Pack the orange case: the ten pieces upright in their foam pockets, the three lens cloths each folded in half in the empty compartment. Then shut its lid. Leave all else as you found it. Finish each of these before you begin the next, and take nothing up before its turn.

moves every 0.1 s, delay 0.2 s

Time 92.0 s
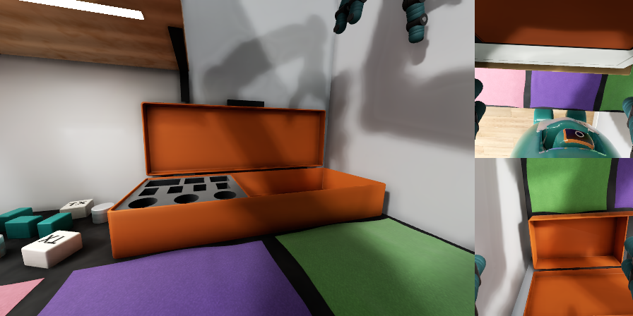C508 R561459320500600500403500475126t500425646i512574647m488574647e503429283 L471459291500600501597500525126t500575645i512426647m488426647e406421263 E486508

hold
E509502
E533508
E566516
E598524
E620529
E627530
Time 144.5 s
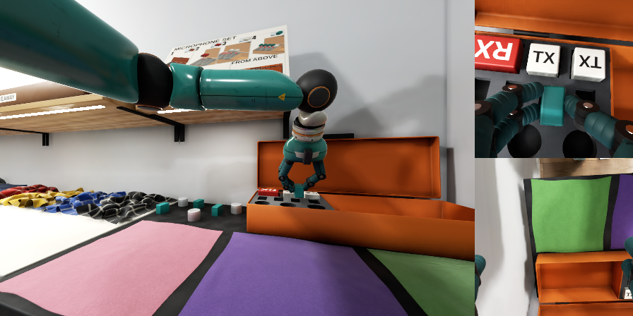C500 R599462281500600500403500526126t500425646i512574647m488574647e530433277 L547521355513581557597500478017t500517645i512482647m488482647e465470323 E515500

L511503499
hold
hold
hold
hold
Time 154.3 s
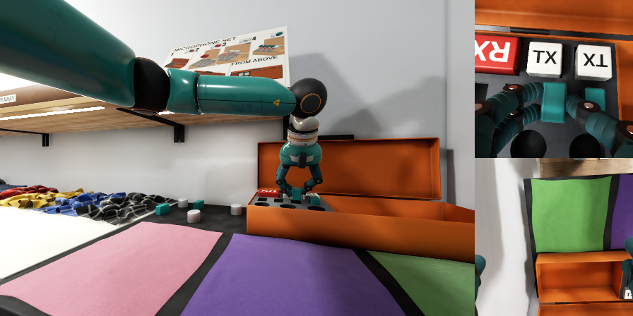C500 R599463281500600500403500526126t500425646i512574647m488574647e530433277 L542524357513584553597500476017t500517645i512483647m488483646e460471324 E515500

L500502501500500501500
L500503500500501502500
L500504500
L500504500500500501500
L500504500
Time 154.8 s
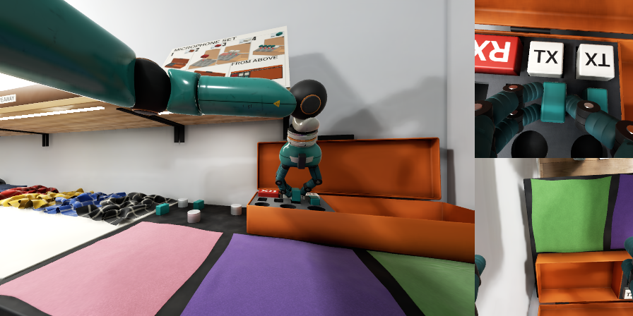C500 R599463281500600500403500526126t500425646i512574647m488574647e530433277 L542525357512584553597502476017t500517645i512483647m488483646e461471324 E515500

L500503500
L500502500
L500501500
hold
hold
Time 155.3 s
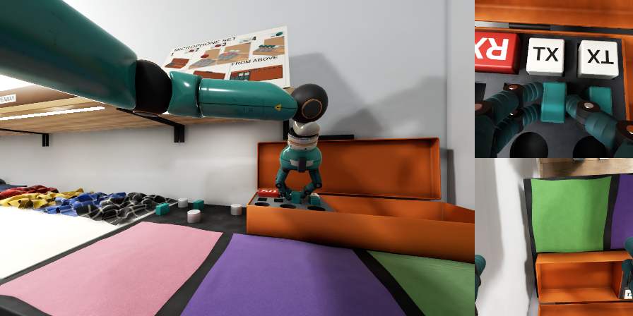C500 R599463281500600500403500526126t500425646i512574647m488574647e530433277 L542527357511584553597502476017t500517645i512483647m488483646e461472324 E515500

Lt500492497i500507497m500506498
Lt500497499i500502499m500502499
Lt500501500i500499500m500499500
Lt500502500i500498500m500498500
Lt500503500i500497500m500497500
hold
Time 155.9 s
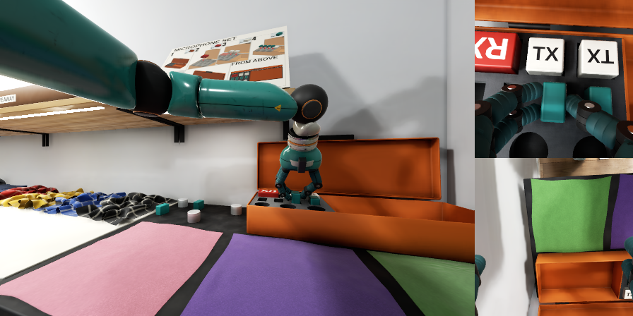C500 R599463281500600500403500526126t500425646i512574647m488574647e530433277 L542527357511584553597502476020t500519646i512481647m488481646e461472324 E515500

Lt500502500i500498500
hold
Lt500501500
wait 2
L500492499502500499500
L497484498504501498500
L486486500504502498500
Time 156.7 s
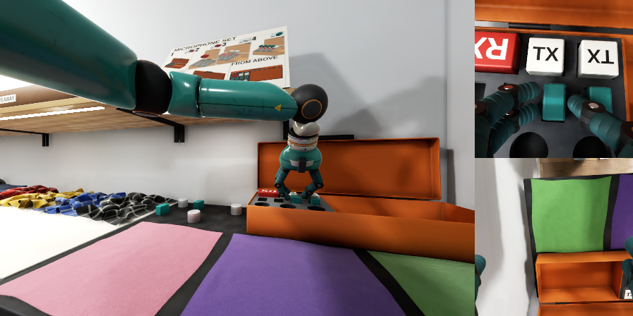C500 R599463281500600500403500526126t500425646i512574647m488574647e530433277 L542527357511584553597502476026t500522646i512479647m488479646e461471324 E515500

L473493503503503498500
L461498507503503498500e455496503
L454499510503503498500e450496500
L455500511501502499500e450496496
L459500512500502500500e458498494
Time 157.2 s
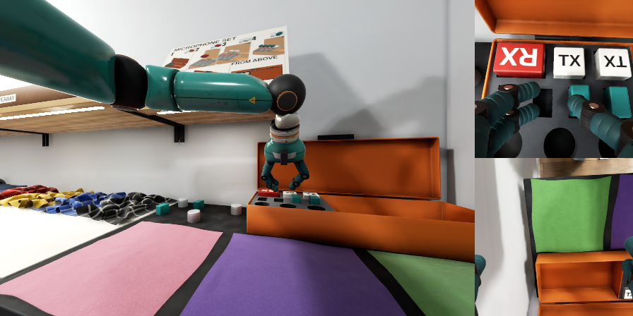C500 R599462281500600500403500526126t500425646i512574647m488574647e530432277 L529520359517579558596500472026t500522646i512479647m488479646e441467325 E515500

L461505512499502500500e459499492
L461507512499502500500
L462502514500502500500
L462507513499502500500
L463506516499502500500
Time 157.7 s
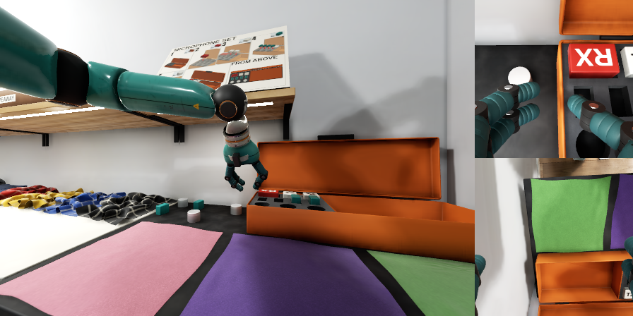C500 R599463281500600500403500526126t500425646i512574647m488574647e530433277 L506523366520579558595500468026t500522646i512479647m488479646e419468320 E515500

L464507518498502501500
L466508520498501501500
L467509522498501501500
L468511524498501501500
L469512525498501501500
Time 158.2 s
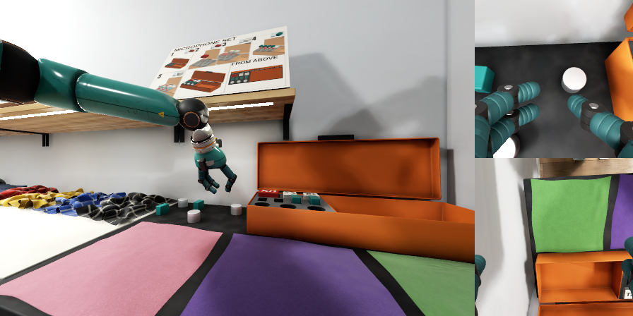C500 R599463281500600500403500526126t500425646i512574647m488574647e530433277 L486527375521581555593500464026t500522646i512479647m488479646e405469313 E515500

L470512526497501501500
L473512526497502501500e499501500
L480510522498502501500
L486506516498501501500
L493503509
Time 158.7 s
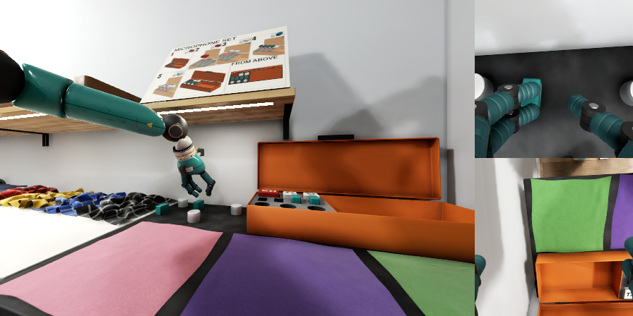C500 R599462281500600500403500526126t500425646i512574647m488574647e530433277 L470533389521584550592500462026t500522646i512479647m488479646e403470312 E515500

L498502503500500500500
hold
hold
L500502499t500502500i500498500m500498500
L500505498
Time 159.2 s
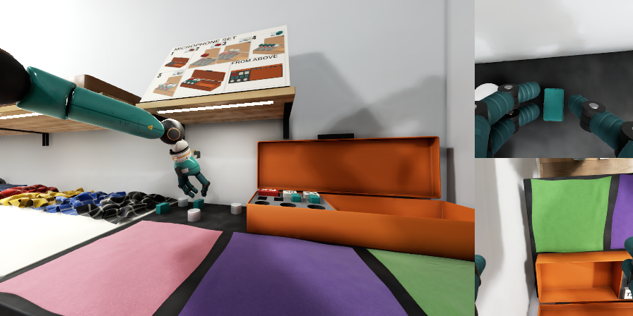C500 R599462281500600500403500526126t500425646i512574647m488574647e530433277 L467534392521585549592500461026t500522646i512479647m488479646e403470312 E515500

L500509498t500502500
L500510499
L501511499
L500510500
L500508500
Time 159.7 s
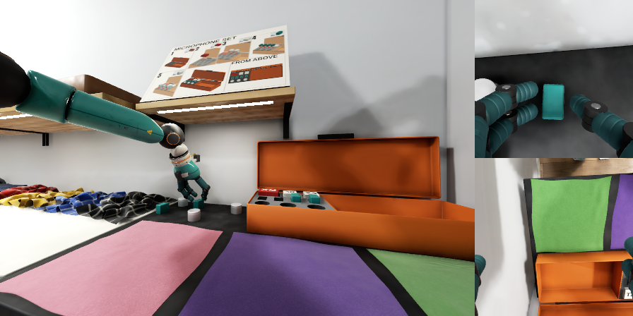C500 R599462281500600500403500526126t500425646i512574647m488574647e530433277 L467539391521585549592500461030t500524646i512477647m488477646e403472313 E515500

L500506500
hold
hold
hold
hold
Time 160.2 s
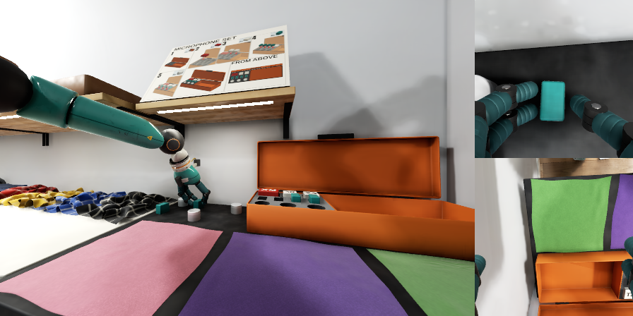C500 R599462281500600500403500526126t500425646i512574647m488574647e530433277 L468541391521585549592500461030t500524646i512477647m488477646e403473313 E515500

Lt500496500i500505500m500504500
Lt500495500
Lt500495500i500505500m500504500
Lt500495500i500505500m500504500
Lt500495500i500506500m500504500
Lt500499500i500501500m500504500
Lt500497499i500503499m500501500
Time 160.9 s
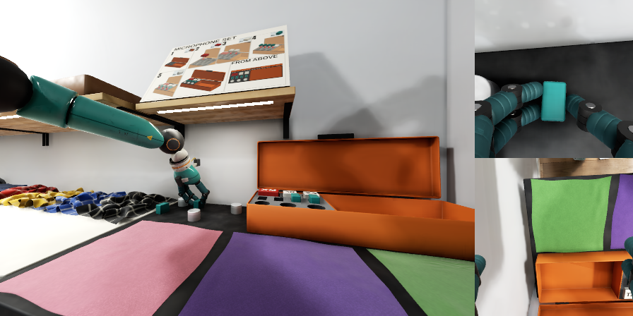C500 R599462281500600500403500526126t500425646i512574647m488574647e530433277 L467541392521585549592500461019t500518646i512482647m488482647e403473313 E515500

Lt500493497i500506497m500504498
Lt500488495i500509496m500507497
Lm500508497
Li500509497
hold
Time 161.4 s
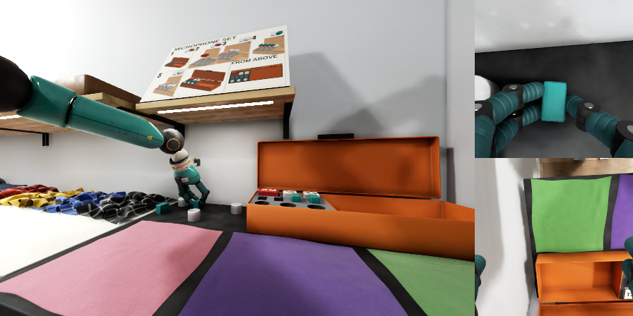C500 R599462281500600500403500526126t500425646i512574647m488574647e530433277 L468541391521585549592500461017t500517645i512483646m488483646e403473313 E515500

hold
L501491498502499500500
L504481494503499499500
L509476489503499499500
L514477485503498499500
L521480481503498499500
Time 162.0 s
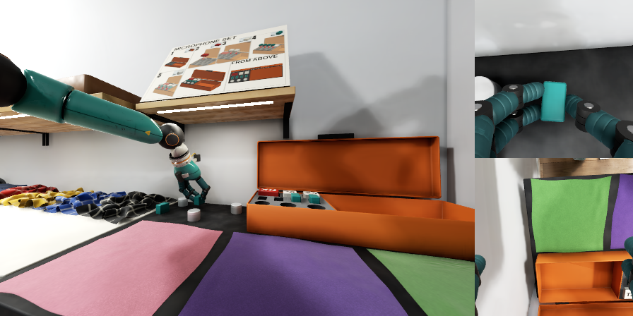C500 R599462281500600500403500526126t500425646i512574647m488574647e530433277 L469535389521583552593500462017t500517645i512483646m488483646e402471312 E515500

L526486476502498499500
L531489473502498499500
L534490473502498499500e515494509
L535491476502498500500e520494511
L535491478501498500500e523498512
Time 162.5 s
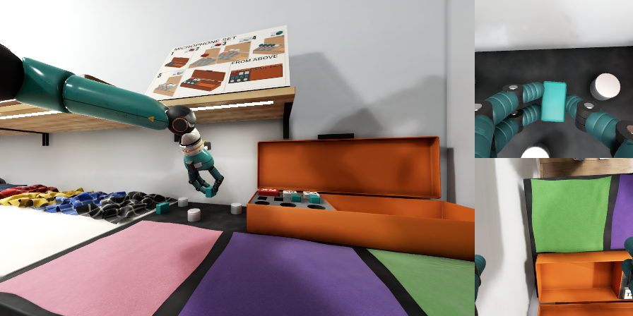C500 R599462281500600500403500526126t500425646i512574647m488574647e530433277 L484526376520579557594500466017t500517645i512483646m488483646e405467313 E515500

L536490480500497500500
L536490482500497500500
L537492484500497500500
L538494486500497500500
L538497489499498500500
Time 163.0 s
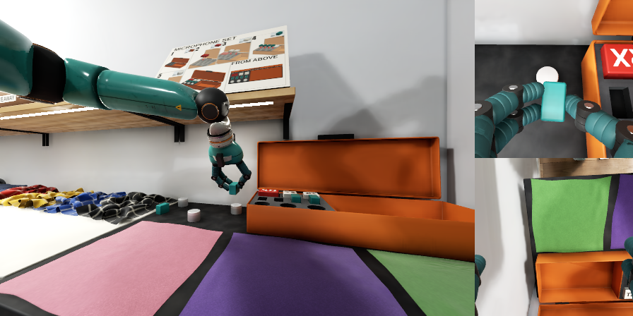C500 R599463281500600500403500526126t500425646i512574647m488574647e530433277 L504521366517579559596500471017t500517645i512483646m488483646e421467320 E515500

L539500491498499501500
L539502491497499501500e542498506
L537503492497499501500
L530505496496498501500
L521507498496498501500
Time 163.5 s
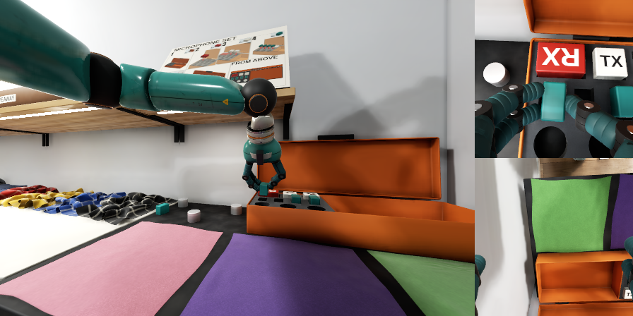C500 R599463281500600501403500526126t500425646i512574647m488574647e530433277 L525522360515581556597501474017t500517645i512483646m488483646e442468325 E515500

L511503500
L503501500499500499500
hold
hold
L500501500500501501500
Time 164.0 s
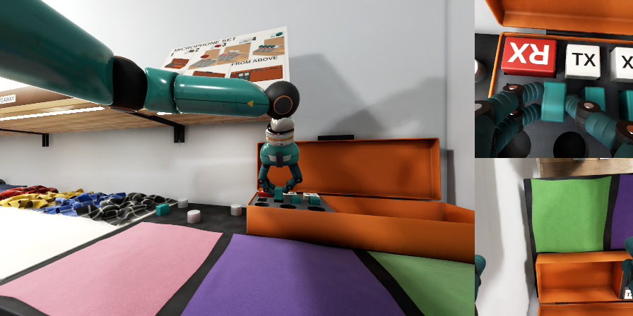C500 R599463281500600500403500526126t500425646i512574647m488574647e530433277 L531524360513584553597500476017t500517645i512483646m488483646e449470325 E515500

L501502501499500501500
L501502501499500501500
L500503501499500501500
L500504500
L500504500
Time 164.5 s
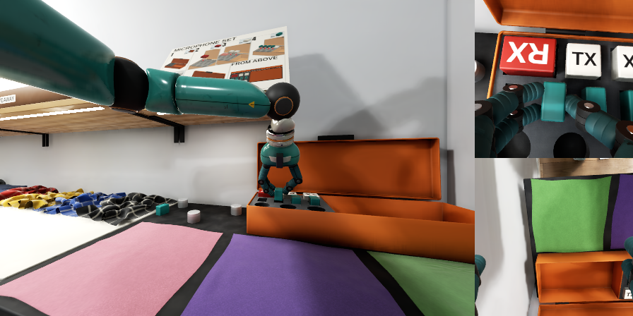C500 R599463281500600500403500526126t500425646i512574647m488574647e530433277 L531525360512585552597501476017t500517645i512483646m488483646e450470325 E515500

L500503500
L500503500
hold
hold
hold
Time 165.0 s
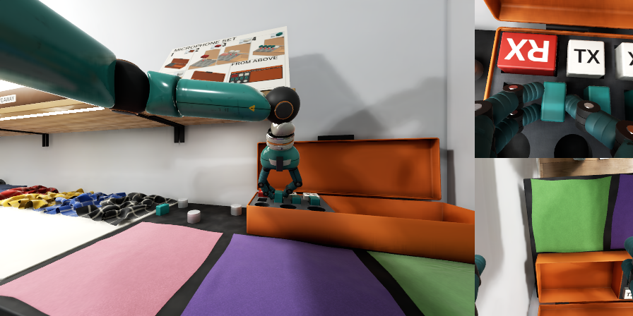C500 R599463281500600500403500526126t500425646i512574647m488574647e530433277 L531527360512585551597501476017t500517645i512483646m488483646e450471325 E515500

Lt500495499i500504499m500504499
Lt500499500i500501500m500501500
Lt500501500i500499500m500498500
Lt500502500i500497500m500497500
Lt500502500m500497500
hold
Lt500502500i500498500
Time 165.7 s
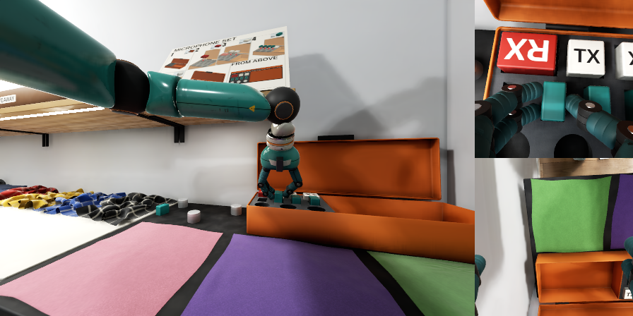C500 R599463281500600500403500526126t500425646i512574647m488574647e530433277 L531527360512585551597501476022t500520646i512481647m488480646e450471325 E515500

hold
hold
hold
L499491498503501499500
L496484497506502498500
L482486500505502498500
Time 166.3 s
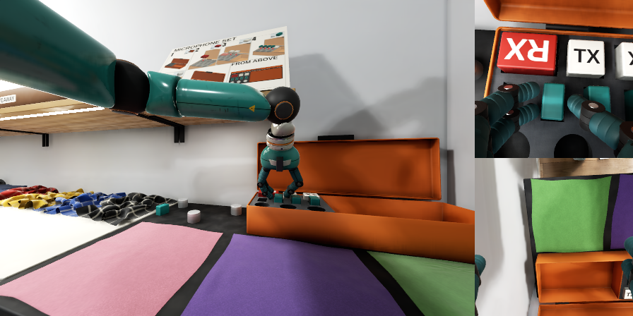C500 R599463281500600500403500526126t500425646i512574647m488574647e530433277 L531525360513584553597501475026t500522646i512479647m488479647e449470325 E515500

L466494504504503499500
L456499508503503499500
L452501510502503499500
L453502511501503499500
L456504511500503499500
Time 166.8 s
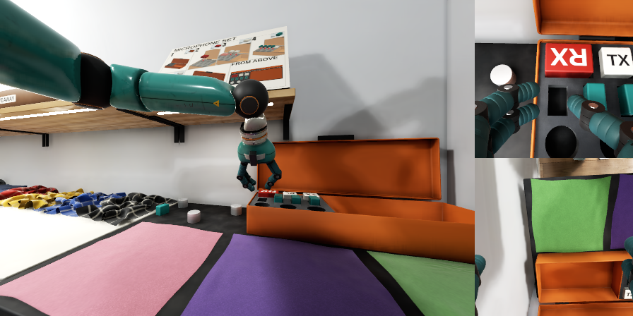C500 R599463281500600500403500526126t500425646i512574647m488574647e530433277 L513521363518579559595500470026t500522646i512479647m488479647e429468323 E515500

L457506511e460498485
L457507511499502500500e463496483
L457507511499503501500e465497481
L457506511e467496480
L457508510498501500500
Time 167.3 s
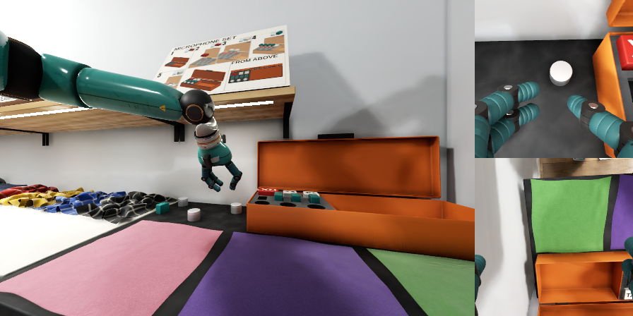C500 R599462281500600500403500526126t500425646i512574647m488574647e530433277 L489523369521579558594500465026t500522646i512479647m488479647e406467314 E515500

L457507511498501500500
L457508511499501501500
L457508510499502501500
L457508511498502500500
L458509511498501500500
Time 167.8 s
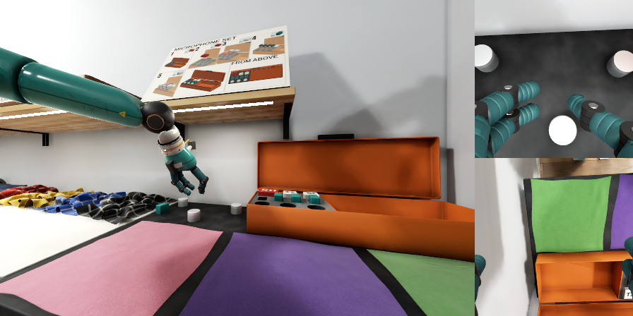C500 R599462281500600500403500526126t500425646i512574647m488574647e530433277 L465528374522581555593501463026t500522646i512479647m488479647e391465302 E515500

L458510511498501501500
L460510511497502502500
L467509509497502502500
L476507507497502501500
L488503503
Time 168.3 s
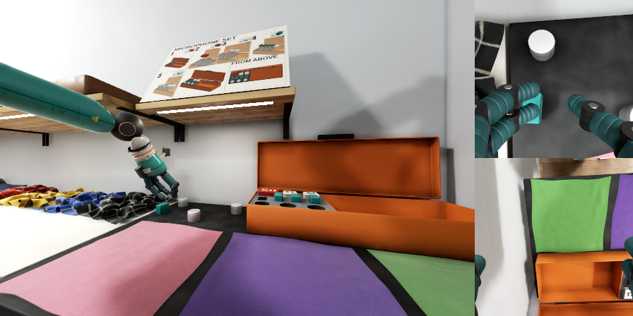C500 R599462281500600500403500526126t500425646i512574647m488574647e530433277 L443533380522584550591500460026t500522646i512479647m488479647e385465295 E515500

hold
L500500500
hold
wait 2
L501503500t500502500i500499500m500499500
L501506499
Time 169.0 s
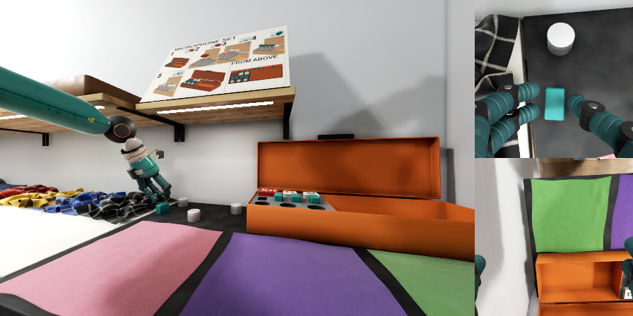C500 R599462281500600500403500526126t500425646i512574647m488574647e530433277 L440534381522585548591500459026t500522646i512479647m488479647e384465295 E515500

L500509499
L500510499e502499502
L500510500
L501510500
L500509500
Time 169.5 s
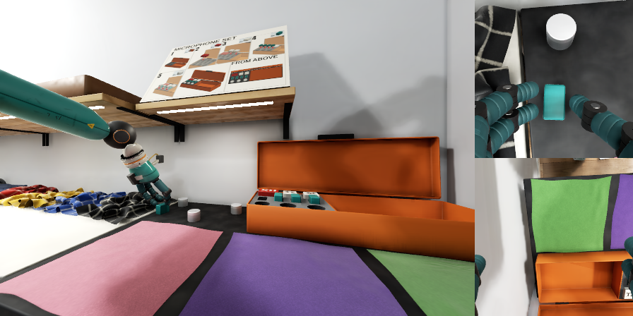C500 R599462281500600500403500526126t500425646i512574647m488574647e530433277 L440539380522585548591500458028t500524646i512478647m488478647e385465296 E515500

L500506500
hold
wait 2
Lt500494500i500506500m500505500
hold
Lt500494500i500506500m500505500
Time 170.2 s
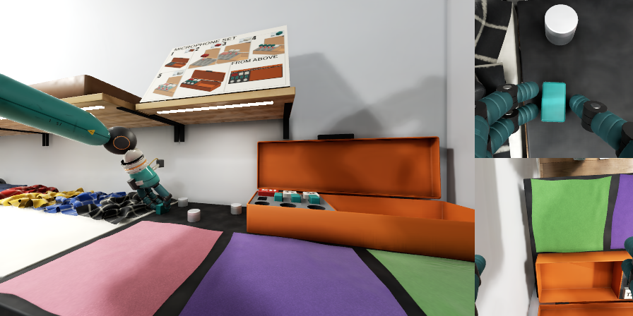C500 R599462281500600500403500526126t500425646i512574647m488574647e530433277 L440542380522585548591500459028t500524646i512478647m488478647e385466296 E515500

Lt500494500i500506500m500505500
Lt500498499i500502499m500501499
Lt500494498i500505498m500504499
Lt500490495i500508496m500507497
Lt500488495i500509496m500509497
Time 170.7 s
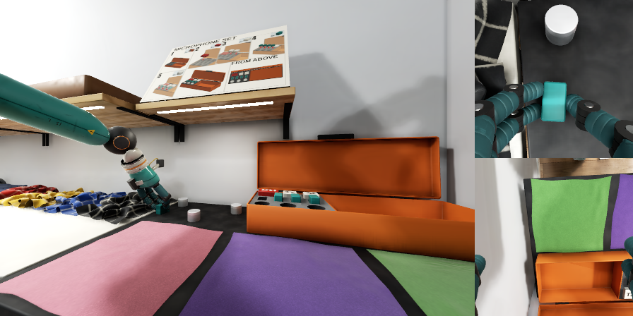C500 R599462281500600500403500526126t500425646i512574647m488574647e530433277 L440541380522585548591500459019t500519646i512483647m488482647e385466296 E515500

Li500509497
hold
hold
L503490499501500500500
L507480498502499500500
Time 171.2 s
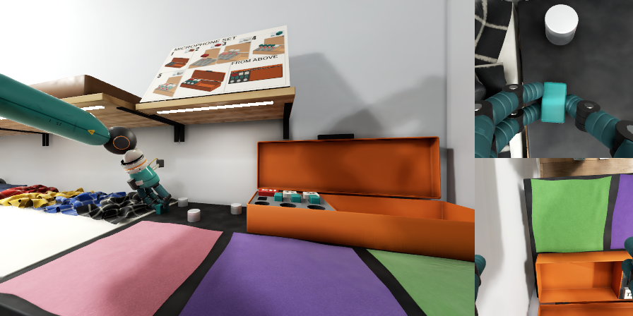C500 R599462281500600500403500526126t500425646i512574647m488574647e530433277 L440541380522585548591500459017t500517645i512483647m488483647e385466296 E515500

L515476496502498499500
L525479493503498499500
L535484492503497499500
L543488491502497499500
L546491490502497499500
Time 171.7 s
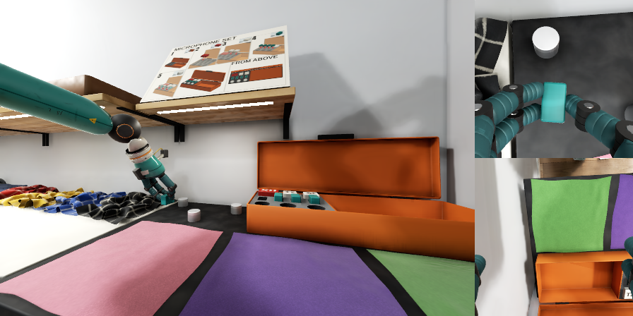C500 R599462281500600500403500526126t500425646i512574647m488574647e530433277 L449531378521582553592501461017t500517645i512483647m488483647e386464297 E515500

L547491490502497499500e521503521
L545491490501497500500e525499522
L543491490500497500500
L542491490500498500500
L543490489500498500500
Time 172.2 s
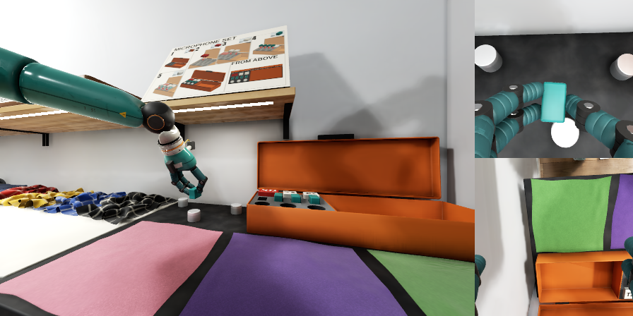C500 R599462281500600500403500526126t500425646i512574647m488574647e530433277 L474526373519580557594501467017t500517645i512483647m488483647e398465309 E515500

L543492489500498500500
L543493489500498500500
L543495490499497500500
L542497491499497501500e543499516
L542501492498497501500e543498513
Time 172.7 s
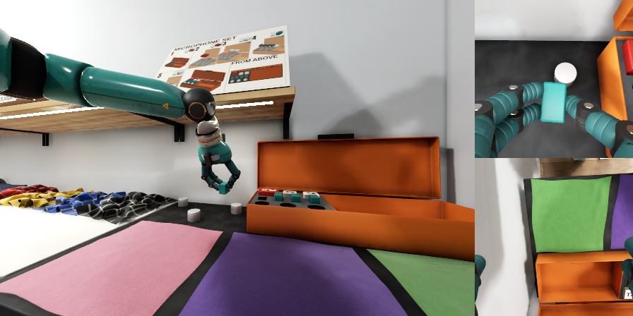C500 R599462281500600500403500526126t500425646i512574647m488574647e530433277 L497521367517580557596500471017t500517645i512483647m488483647e417467319 E515500

L542503493496498501500
L535505495496498501500
L524505497
L512502498499499500500
hold
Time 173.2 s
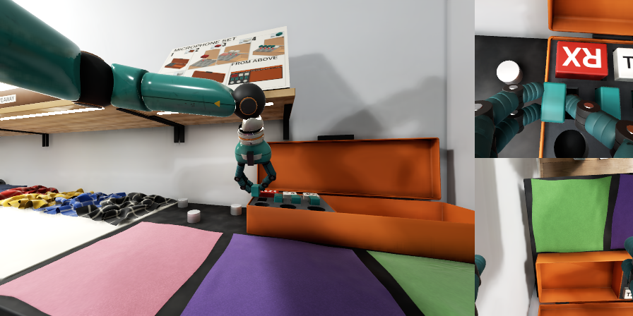C500 R599463281500600500403500526126t500425646i512574647m488574647e530433277 L518524363513584553597500476017t500517645i512483647m488483647e438468324 E515500

hold
hold
L500501501
L500502501500501501500
L500503501500501502500
L500503500
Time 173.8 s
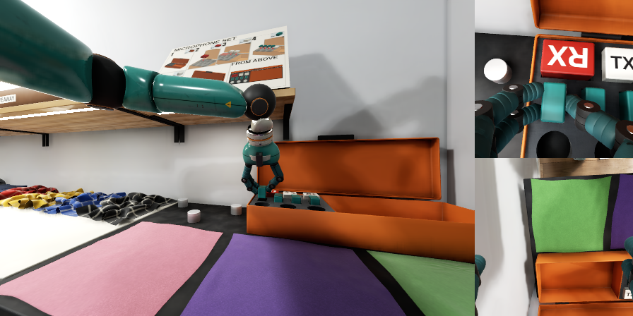C500 R599463281500600500403500526126t500425646i512574647m488574647e530433277 L520524363512584553597500477017t500517645i512483647m488483647e439469324 E515500

L500503500500500501500
L500504500
L500504500
hold
hold
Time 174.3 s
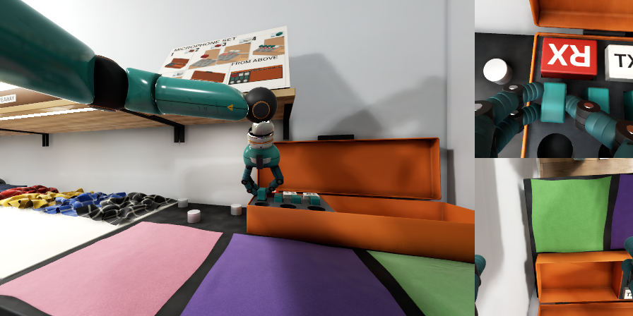C500 R599463281500600500403500526126t500425646i512574647m488574647e530433277 L520526363511584553597502476017t500517645i512483647m488483647e440470325 E515500

hold
L500500500t500495498i500505498m500505498
Lt500501500i500501500m500501500
Lt500501500i500498500m500498500
Lt500502500i500497500m500497500
Lt500502500i500496500m500496500
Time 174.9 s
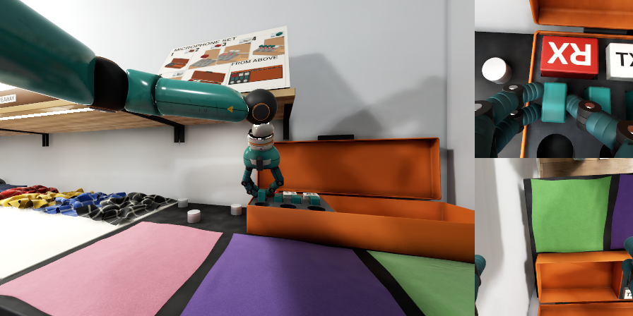C500 R599463281500600500403500526126t500425646i512574647m488574647e530433277 L520526363511584553597502476020t500519646i512483647m488482647e440470325 E515500

hold
Lt500502500m500499500
hold
hold
hold
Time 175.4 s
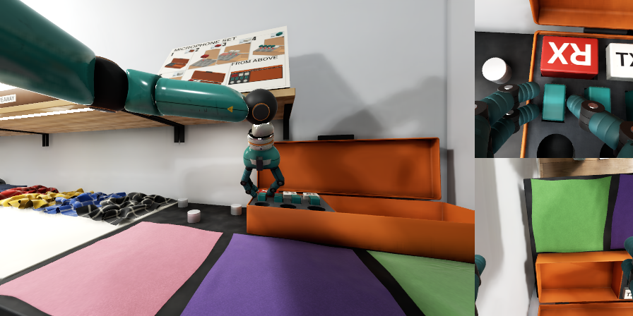C500 R599463281500600500403500526126t500425646i512574647m488574647e530433277 L520526363511584553597502476026t500522646i512479647m488479647e440470325 E515500

L500492499502500499500
L497485498503501498500
L483488498501501499500
L468496499499501499500
L458501500497501499500
L454502501496500500500
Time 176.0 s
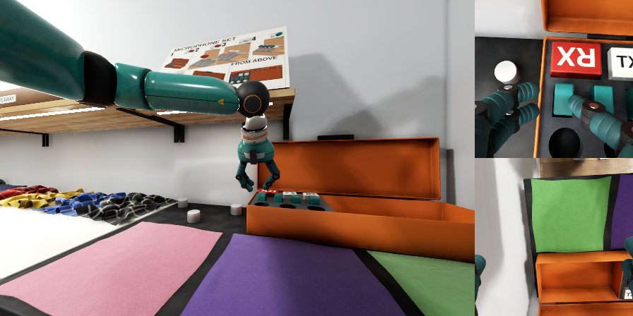C500 R599463281500600500403500526126t500425646i512574647m488574647e530433277 L513522363513583554597501475026t500522646i512479647m488479647e431468323 E515500

L455505502496500501500
L457508502495500501500e464496486
L459511502494500501500
L460513503494500501500
L461516504495500501500
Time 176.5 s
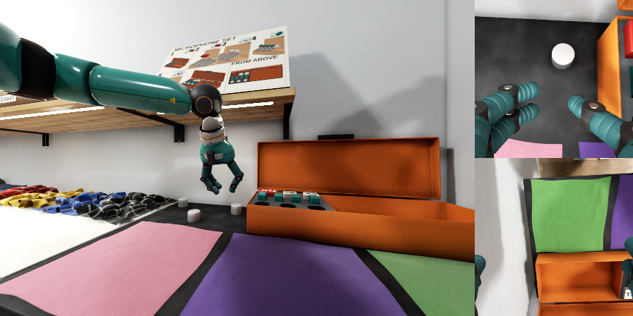C500 R599463281500600500403500526126t500425646i512574647m488574647e530433277 L489525363513587547597500474026t500522646i512479647m488479647e410466316 E515500

L463517504496500501500
L471516503496500502500
L480513503
L490507502
hold
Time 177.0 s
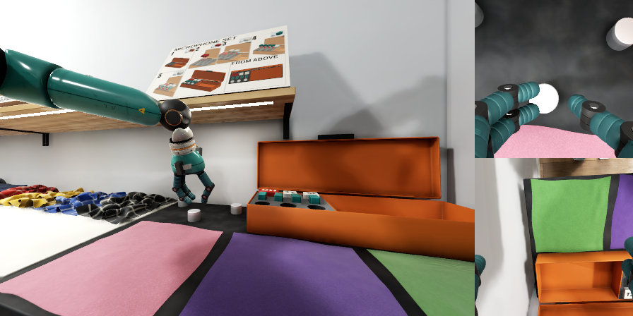C500 R599462281500600500403500526126t500425646i512574647m488574647e530433277 L471533365511591540597500474026t500522646i512479647m488479647e399467309 E515500

L500500500499500500500
L500500500
hold
Lt500504500i500496500m500496500
Lt500509500i500491500m500491500
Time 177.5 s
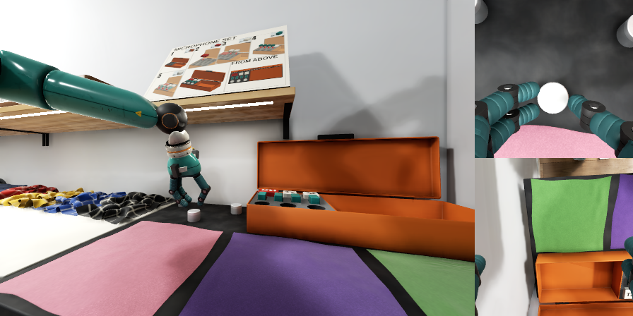C500 R599462281500600500403500526126t500425646i512574647m488574647e530433277 L470534365510591539597500474026t500522646i512479647m488479647e399468309 E515500

L501501501t500509500
L501502502
hold
L500503500
L500505500
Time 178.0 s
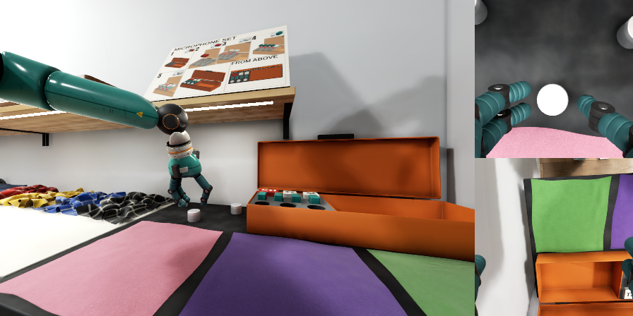C500 R599462281500600500403500526126t500425646i512574647m488574647e530433277 L471534366510591539597500474044t500531646i512470647m488470647e399468309 E515500

L500508500
L500510500
L500511500
L500510500
L500508500e501501501
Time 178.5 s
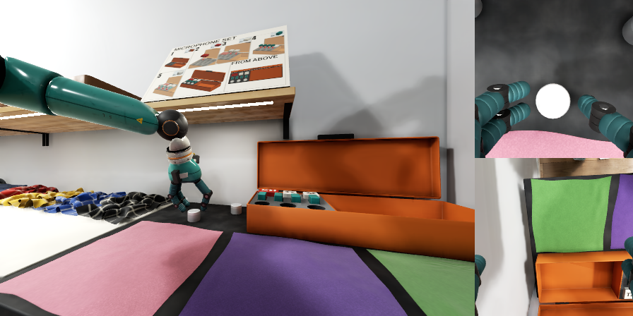C500 R599462281500600500403500526126t500425646i512574647m488574647e530433277 L471539366511591539597500474045t500532646i512470647m488470647e399470310 E515500

L500505500e502498501
L500502500
hold
L500501500500499500500
L500500500
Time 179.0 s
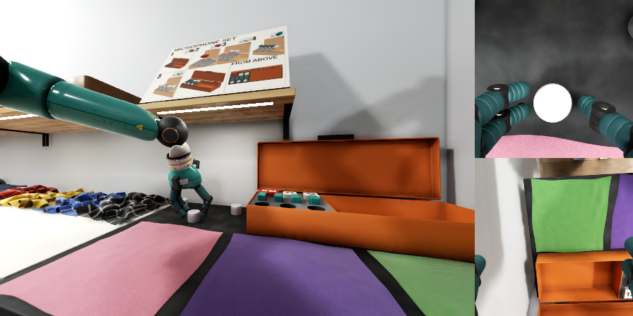C500 R599463281500600500403500526126t500425646i512574647m488574647e530433277 L471542366511591539597500474045t500532646i512470647m488470647e400470310 E515500

hold
Lt500495500i500505500m500504500
Li500506500m500505500
Lt500495500m500505500
Lt500495500i500506500m500505500
Lt500495500i500506500m500505500
